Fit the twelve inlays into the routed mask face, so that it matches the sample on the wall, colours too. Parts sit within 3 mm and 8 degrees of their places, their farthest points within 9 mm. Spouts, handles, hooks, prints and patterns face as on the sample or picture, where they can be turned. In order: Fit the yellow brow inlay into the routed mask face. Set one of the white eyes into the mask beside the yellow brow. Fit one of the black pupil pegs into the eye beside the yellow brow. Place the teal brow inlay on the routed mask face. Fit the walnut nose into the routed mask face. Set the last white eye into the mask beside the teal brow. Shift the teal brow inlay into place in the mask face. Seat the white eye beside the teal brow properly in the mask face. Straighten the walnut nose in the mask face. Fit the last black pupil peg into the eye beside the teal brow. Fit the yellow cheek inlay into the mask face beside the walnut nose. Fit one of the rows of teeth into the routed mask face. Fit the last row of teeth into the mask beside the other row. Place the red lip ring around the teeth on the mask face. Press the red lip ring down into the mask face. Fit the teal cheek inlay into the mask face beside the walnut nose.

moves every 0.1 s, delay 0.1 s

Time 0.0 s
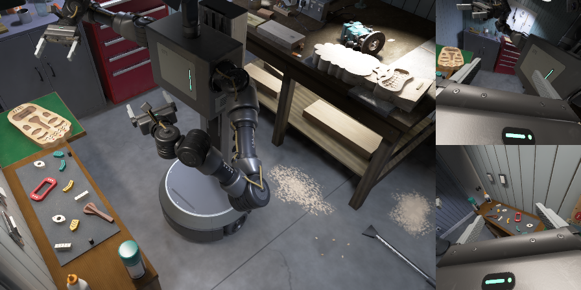C547 R356665508486529405401499515110e342673622 L443674462459507591590488542110e524712398

hold
R500498500 L500498500
R500494500e500494500 L500494500e500494500
R500488500e500488500 L500488500e500488500
R500482500e500482501 L501483500e501482500
R501478501e500479499 L501478501e500479500
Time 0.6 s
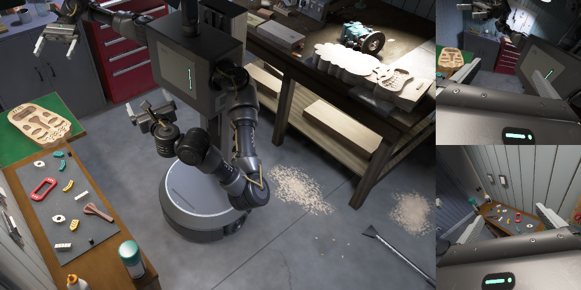C547 R356663508486529405401500514110e342671622 L443672462459507591590488542110e523710398

R500473500e499476498 L500473500e498475499
R500473500e499475498 L500473500e498475499
R500476500e500477499 L500477500e499478500
R501478500e500478500 L500478500e500478500
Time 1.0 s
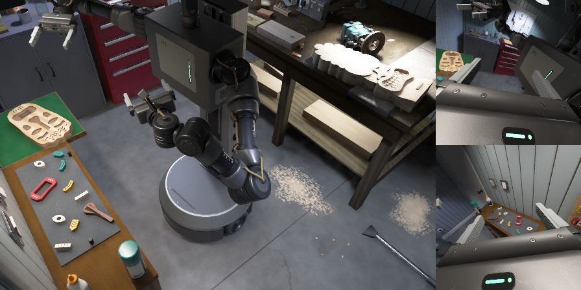C547 R356653508486529405401499515110e342662621 L443662462459507591590488542110e523700398

R501478500e500478500 L500478500e500478500
R500479500e500479500 L500478500e500478500
R500478500e500479500 L500478500e500479500
R500479500e500479500 L500479500e500479500
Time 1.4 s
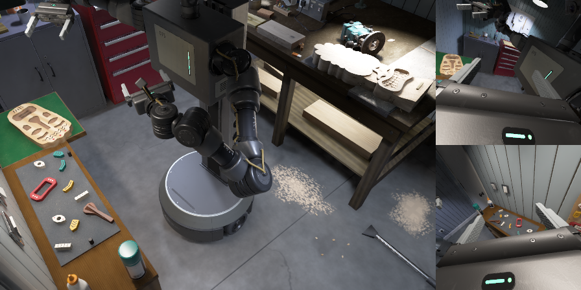C547 R356644508486529405401499514110e342653621 L443653462459507591590488542110e523691397

R500480500e500479501 L500480500e501480500
R500481500e500480501 L501481500e501480501
R500478500e500478500 L501478500e500478500
R500477500e500478500 L500477500e500477500
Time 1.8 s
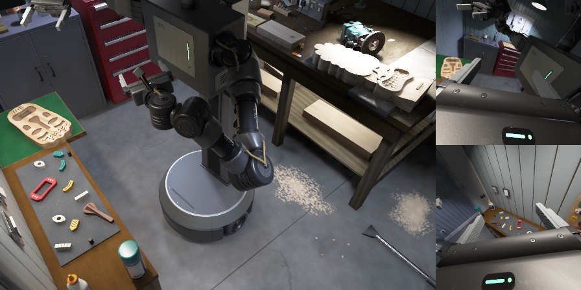C547 R356636508486529405401499514110e342644621 L443645462459507591590488542110e523683398

R500478500e500478500 L500478500e500478500
R500479500e500478500 L500479500e500478500
R500478500e500478500 L500478500e500478500
R501478500e500478500 L500478500e500478500
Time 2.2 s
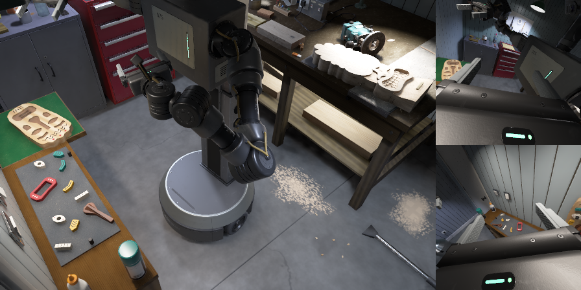C547 R356627508486529405401499515110e342635621 L443636462459507591590488542110e523674398

R501478500e500478501 L500478500e500478500
R500482500e501480502 L500482500e501480501
R500486501e501484503 L500487500e503484501
R500493501e501491503 L500493500e502491501
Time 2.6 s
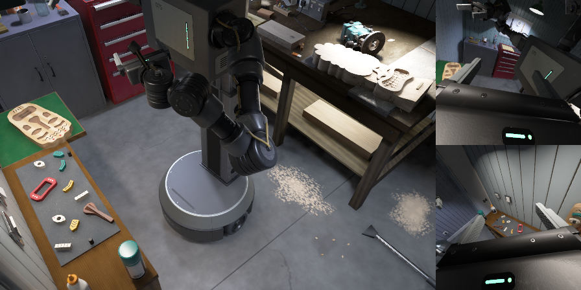C547 R356618508486529405401499514110e342627622 L443627462459507591590488542110e523665398

hold
hold
hold
hold
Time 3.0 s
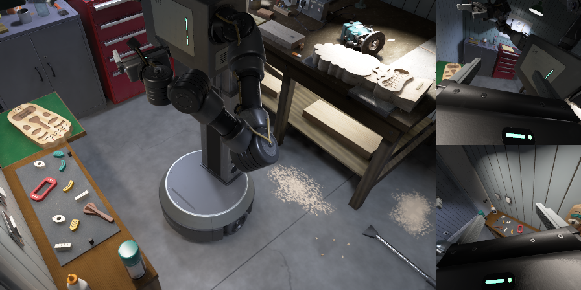C547 R356617508486529405401499515110e342624622 L443626462459507591590488542110e524663398

hold
B500500501
B500500505
B500500514
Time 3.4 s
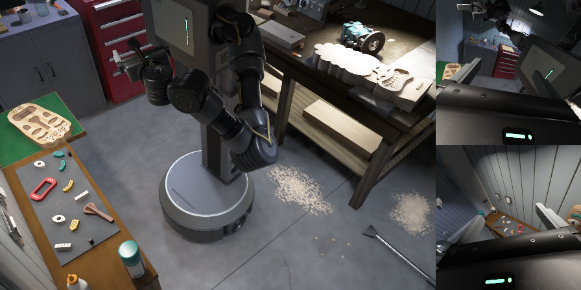C547 R356617508486529405401499514110e342624622 L443625462458507591590488542110e524663398

B500500525
R501500498 L502500499 B500500535
B500500543
B500500550
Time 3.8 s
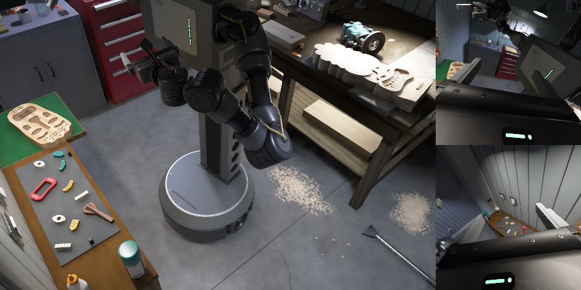C547 R359617497494529404400500506110e337624613 L450625459451507587586488549110e533663401

R501499499 B500500557
B500500565
B500500572
B500500575
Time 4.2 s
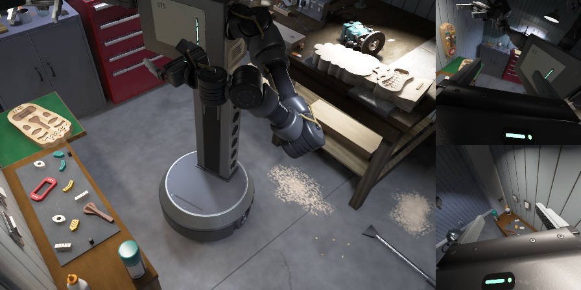C547 R370617476511529405401500489110e328624587 L466625454437507577576488564110e557663411

B500500579
B500500581
B500500583
R500500500 B500500585
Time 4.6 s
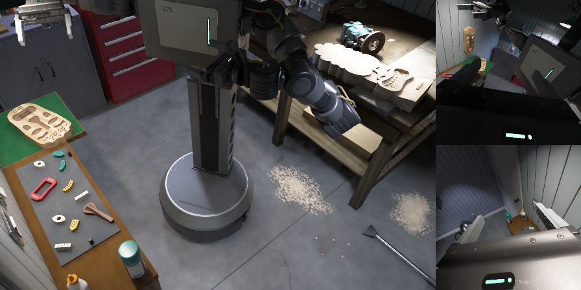C547 R390617451532529410406499466110e323624550 L488625452421507560559488580110e585663431

B500500582
B500500580
B500500577
B500500572
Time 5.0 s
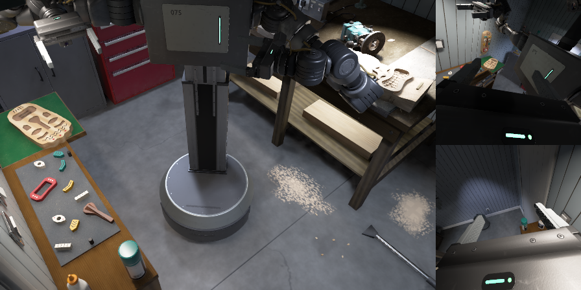C547 R415617430553529421417499444110e327624510 L511625455408507539538488592110e610663459

B500500567
B500500562
R499500501 B500500555
B500500545
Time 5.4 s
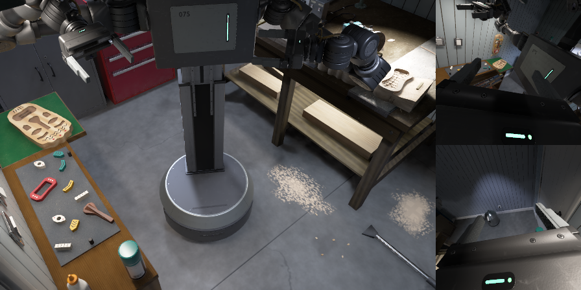C547 R439617419568529432429499429110e337624479 L527625462402507521520488597110e625663486

B500500537
R498499501 B500500528
B500500519
R498500500 B500500509
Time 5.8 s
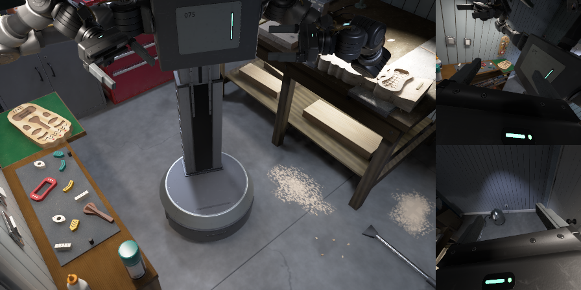C547 R452616416574529440437499422110e346624462 L536625467401507511510488599110e631663503

R498500500 L498500500 B505500498
B517500485
L499500498 B532499472
L500501493 B545498461
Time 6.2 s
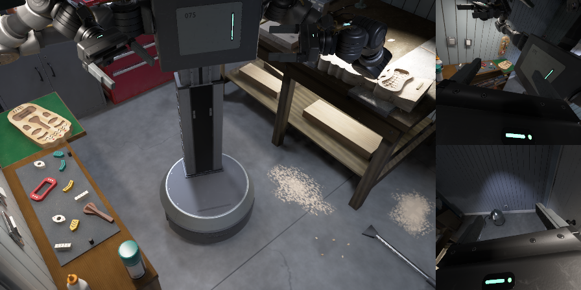C547 R450616414573529438436499424110e346624460 L535625464401507512511488599110e632663500

R500504492 B554498454
R499502495 B560497450
B558497450
B554498454
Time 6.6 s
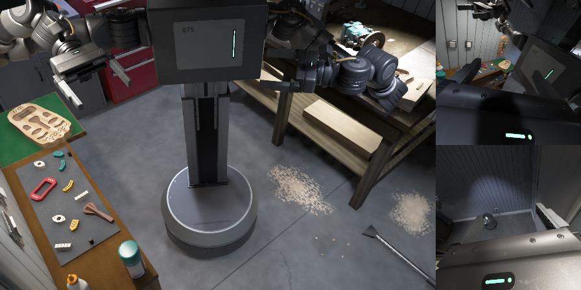C547 R436617395564529429426500433110e340624458 L528626432404507526525487596110e629663460

B545498463
B532499472
B516499485
R502498505 B505500494
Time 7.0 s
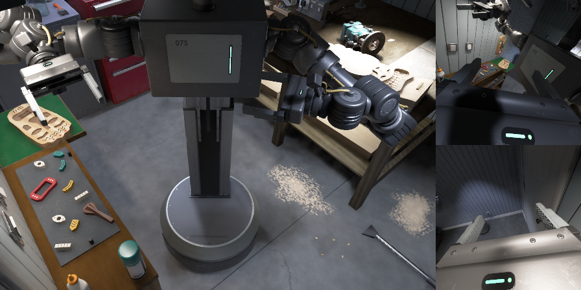C547 R424617383556529423419500441110e335624457 L519626411407507536535487593110e621663424

R503497507 B501500490
L502499505 B501500479
B503500467
R496502496 L497501496 B505499457
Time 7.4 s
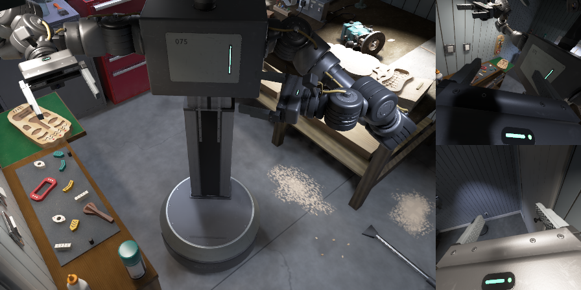C547 R421616387553529420417499444110e333624460 L516625411408507539538488592110e619663419

B506499448
R498500501 B506499441
L500499502 B507499434
L500499502 B508499428
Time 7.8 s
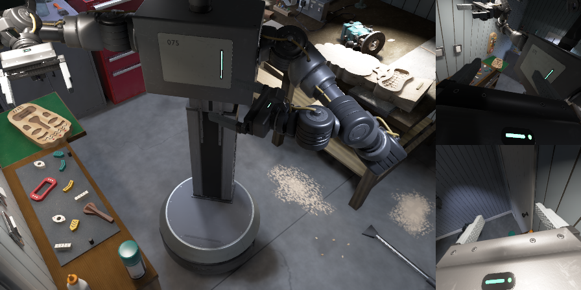C547 R402617396540529413409500458110e329624482 L500625405416507554553488584110e605663398

B508499423
R498501499 B508499422
B509499418
B509499419
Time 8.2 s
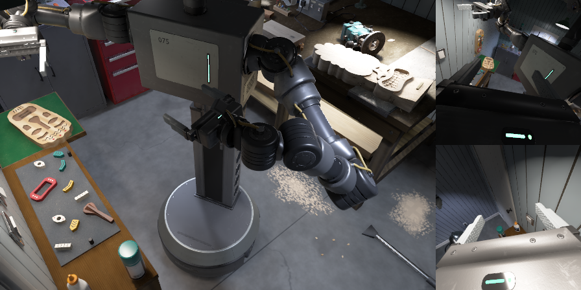C547 R380617416519529406402500480110e328624515 L477625401430507572571488570110e579663372

B508499420
B508499422
B508499426
B507499433
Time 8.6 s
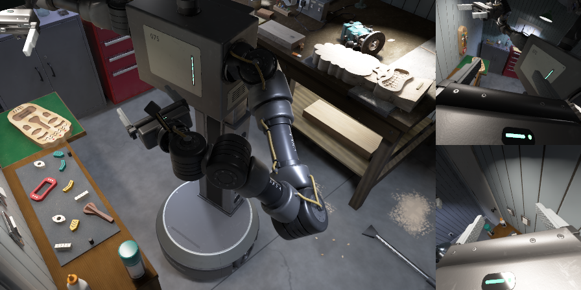C547 R363617440496529404400499504110e336624549 L454625404449507586585488551110e545663351

B506499439
L501500500 B505499446
B505499454
R501499499 B504499465
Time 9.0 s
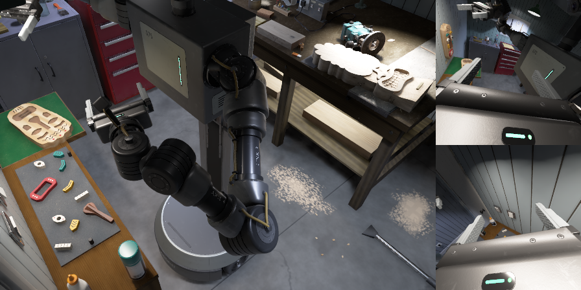C547 R354617461480529406402500521110e347625574 L438625409465507593593488536110e516663340

L501500499 B502499476
R501500498 B501499486
R502500498
hold
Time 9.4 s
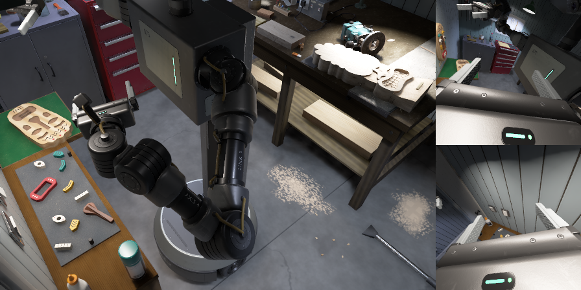C547 R352617468474529408404500527110e353624583 L432625411471507595595488530110e504663337

hold
hold
L500500500
hold
hold
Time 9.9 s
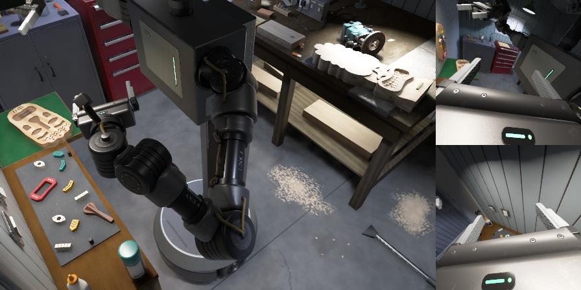C547 R352617468474529408404500527110e352624583 L432625411471507595595488530110e504663337

hold
R502500496502500500500 B500500500
R503503491504499499500
R506514484507498498500
R508529480510497497500
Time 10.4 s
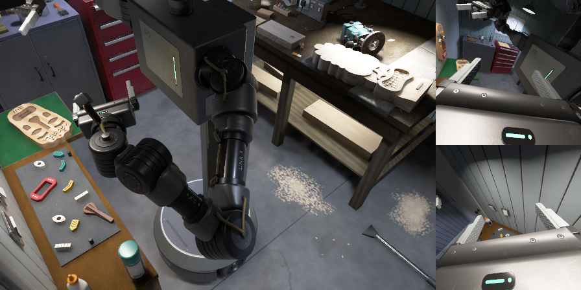C547 R353617466474531408404499527110e351623580 L432625411471507595595488530110e504663337

R509541477511497497500e484499469
R509549477511497497500e489495476
R509552479511497497500e492491480
R509553481510497498500e492495478
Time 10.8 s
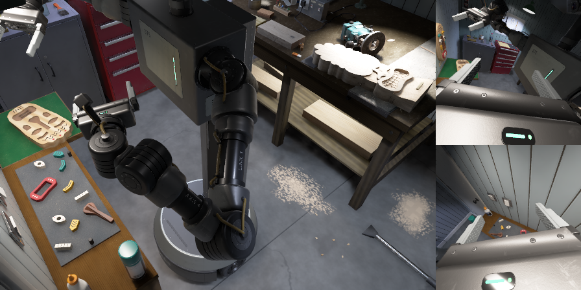C547 R356632457480545413403500522110e345622569 L432625411470507595595488530110e504663337

R508554482510497498500
R508555482509498498500
R507556483509498498500
R506555484508498499500
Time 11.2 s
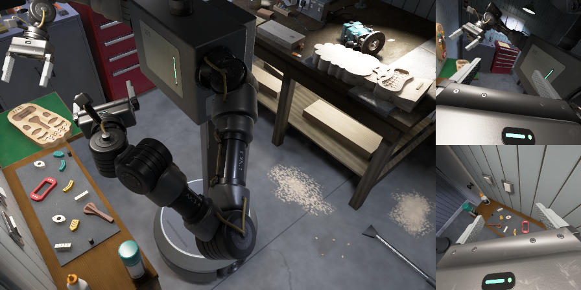C547 R359653450484557419402500519110e340624558 L432625411471507595595488530110e504663337

R506552486508498499500
R506550487507498499500
R506547488507498499500
R505547488506498499500e499525481
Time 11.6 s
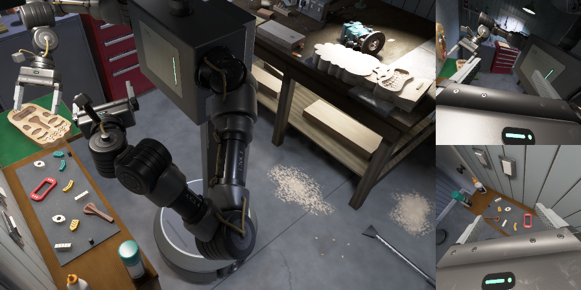C547 R361675444488566426401500516110e337635547 L432625411470507595595488530110e504663337

R505547488506499499500
R505547489506499499500
R505548489506499499500
R505549489506498499500
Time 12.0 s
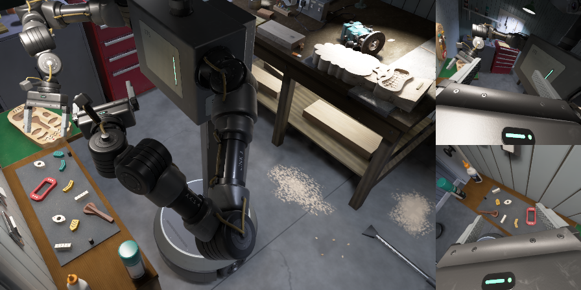C547 R363694439490572431401500514110e337645539 L432625411471507595595488530110e504663337

R504545490505498499500
R504539492504499500500
R503530495503500500500
R503522496502499500500
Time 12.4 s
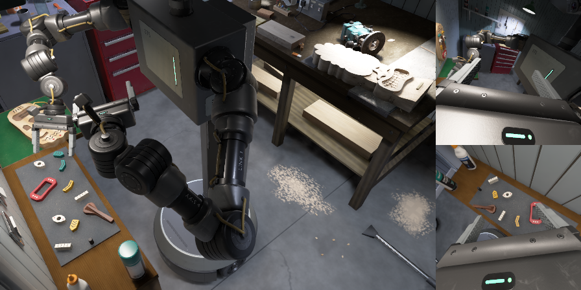C547 R365712435493577437401500512110e339657533 L432625411470507595595488530110e504663337

R501515498
R501510499501500500500
R500505499
hold
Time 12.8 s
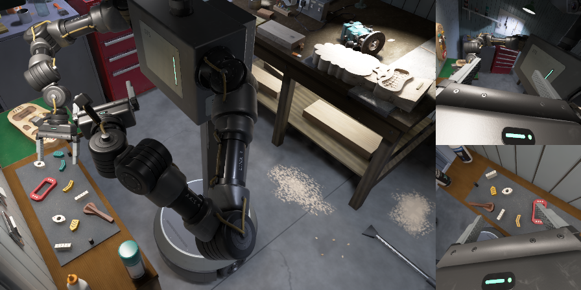C547 R366719433493579438401500511110e341662532 L432625411471507595595488530110e504663337

R500500500
hold
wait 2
R499497500501502500460
R498496500502504500460
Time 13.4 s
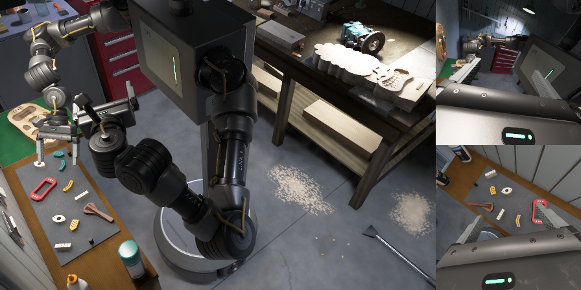C547 R366720433493579439401500511110e341662531 L432625411471507595595488530110e504663337

R497499499503508499460
R496506499504512499460
R494513499505514499460e500498477
R493518499505516499460e502500475
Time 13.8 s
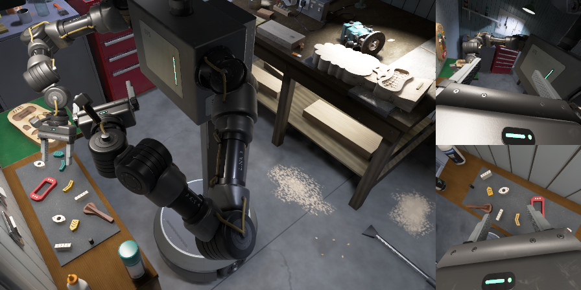C547 R365720433488581443402500521070e340660526 L432625411471507595595488530110e504663337

R493522500506516498500
R495525500506516498500
R495528500505515498500
R496531500504514498500
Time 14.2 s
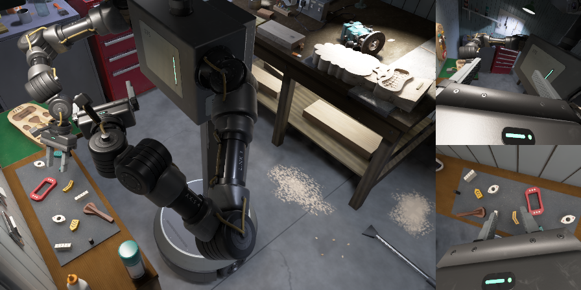C547 R362728433478585453409500542042e342662517 L432625411471507595595488530110e504663337

R495532500504512498500
R497531500503510498500
R498528500502507499500
R499523501501505499500
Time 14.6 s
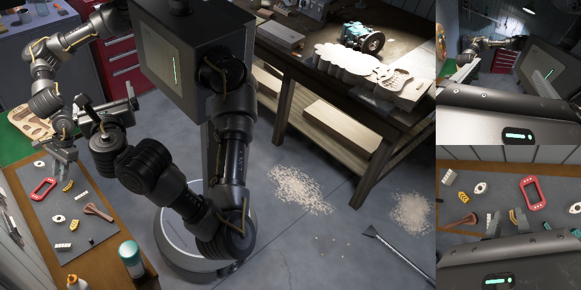C547 R360740432474588462418500557030e345668511 L432625411471507595595488530110e504663337

R499515500
R500508500
R500504500
hold
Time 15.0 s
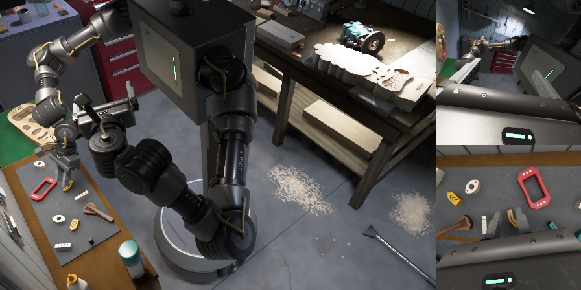C547 R360748433473589464420500560030e347672511 L432625411471507595595488530110e504663337

hold
hold
hold
R500505500
R500510500
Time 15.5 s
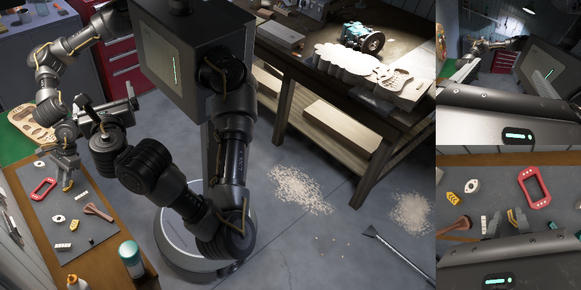C547 R360748433473589463420500560030e347673511 L432625411471507595595488530110e504663337

R500514500
R500515500
R500515500
R500513500
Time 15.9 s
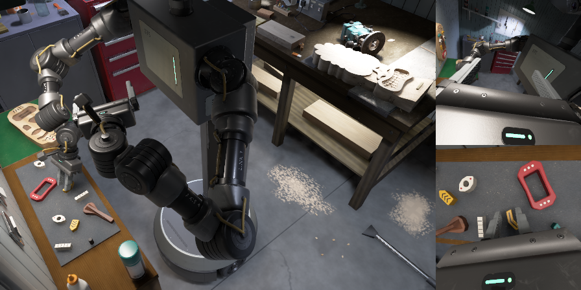C547 R360754433473589464420500560030e348675512 L432625411471507595595488530110e504663337

R501509500
R500506500
hold
hold
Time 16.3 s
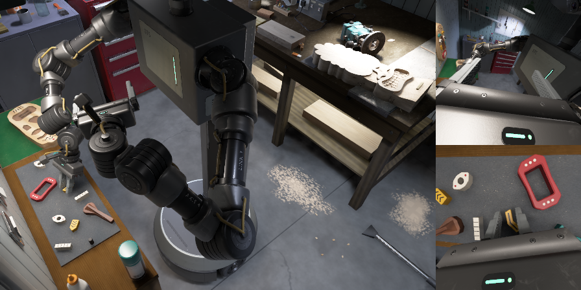C547 R360757432473589464420500560030e350677513 L432625411471507595595488530110e504663337

hold
R501500500500500500470
hold
hold
hold
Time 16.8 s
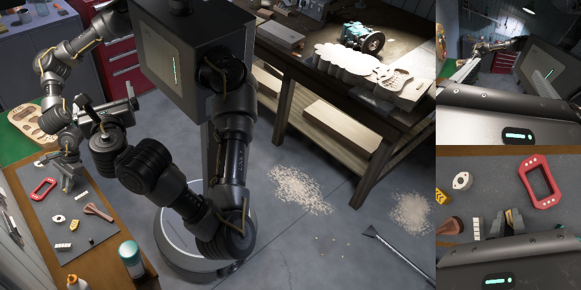C547 R360757432473589464420500560012e350678513 L432625411471507595595488530110e504663337

hold
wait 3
R500492501
R499483501
R497471502
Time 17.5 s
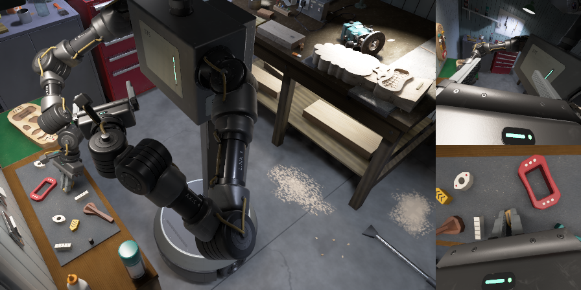C547 R360757433473589464420500560012e349677513 L432625411471507595595488530110e504663337

R495464506501501500500
R487461518501503500500
R479464529500504500500
R471472539500504500500e485474537
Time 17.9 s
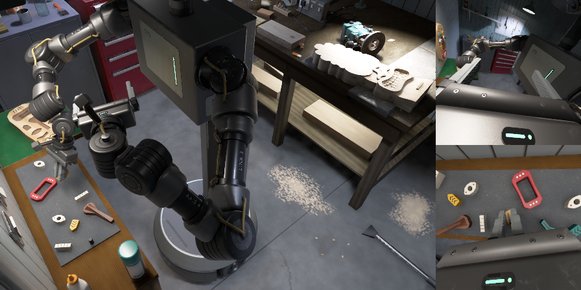C547 R357742437472589464422500562012e346670514 L432625411471507595595488530110e504663337

R467481545500505500500
R465488548500505500500
R465491547500505500500
R468494544501505500500
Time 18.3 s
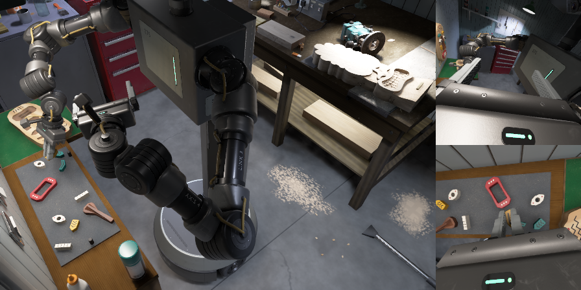C547 R344734455470589466426500567012e341662532 L432625411471507595595488530110e504663337

R470496541500505500500
R471498541500504500500
R470499541500504500500
R471501540500504500500
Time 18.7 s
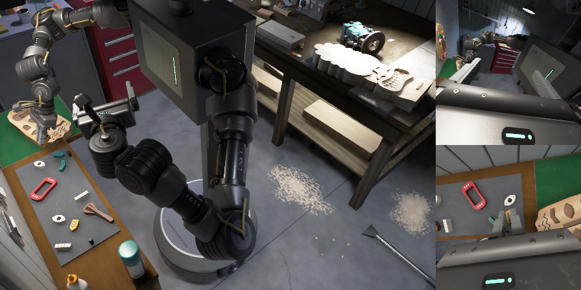C547 R331733472468589468430500571012e342657551 L432625411471507595595488530110e504663337

R471504540500505500500
R471509540500505501500
R472513537500504501500
R478519530500503500500
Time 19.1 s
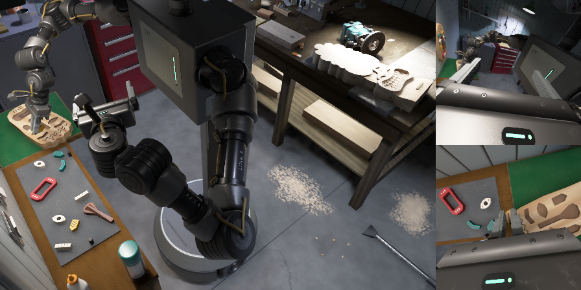C547 R321734486466589470434500575012e346654566 L432625411471507595595488530110e504663337

R484522523500503500500e506501512
R490522514
R494519508
R498514503
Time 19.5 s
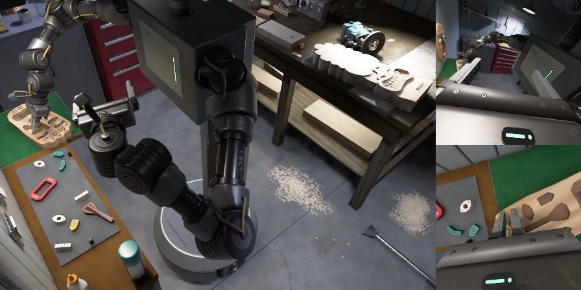C547 R314742495465589472437500578012e349655572 L432625411470507595595488530110e504663337

R500508501
R500504500
R500502500
hold
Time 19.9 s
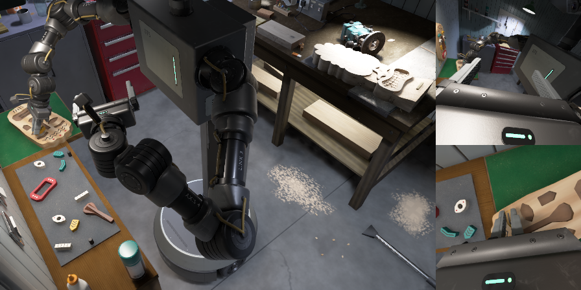C547 R313747496464589472437500578012e349657572 L432625411471507595595488530110e504663337

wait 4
R501500500
R503501499
R504503498
R503504498
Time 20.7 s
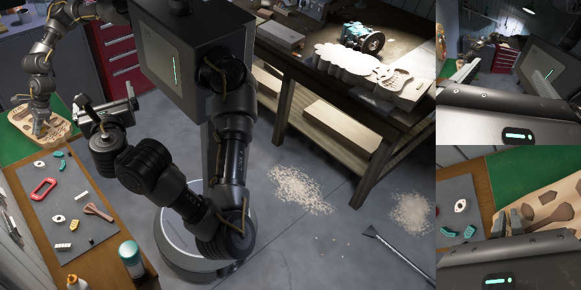C547 R314747496464589472437500578012e350657572 L432625411471507595595488530110e504663337

R502505499
R501505500
R500505500
R500505500
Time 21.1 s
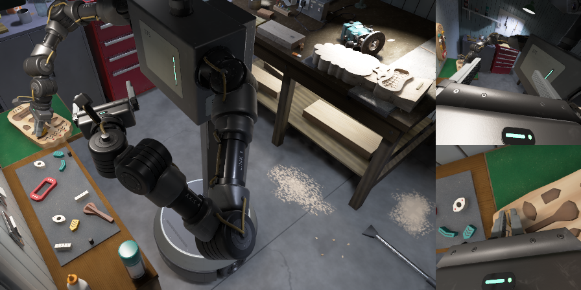C547 R314749496464589472437500578012e350658571 L432625411471507595595488530110e504663337

R500505500
R500505499
R500505499
R501503501
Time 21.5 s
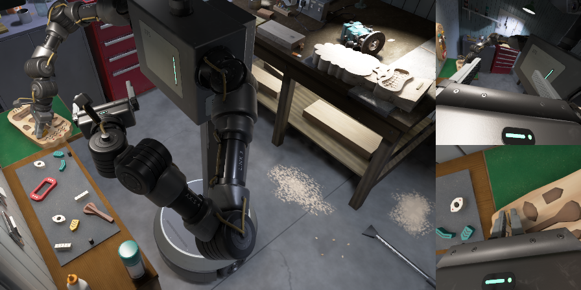C547 R314751495465589472437500578012e350659571 L432625411471507595595488530110e504663337

R501502502
R500501501
R499502499
R500503500
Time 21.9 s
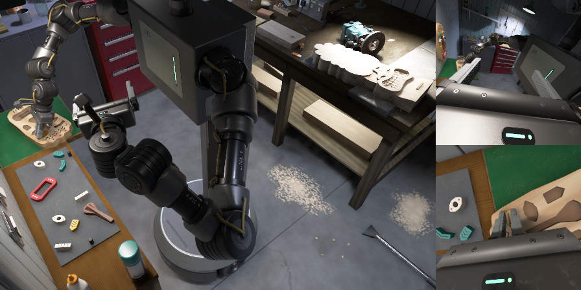C547 R314752496464589471437500578012e350660571 L432625411471507595595488530110e504663337

R500505500
R501506500
R501506500
R501505500
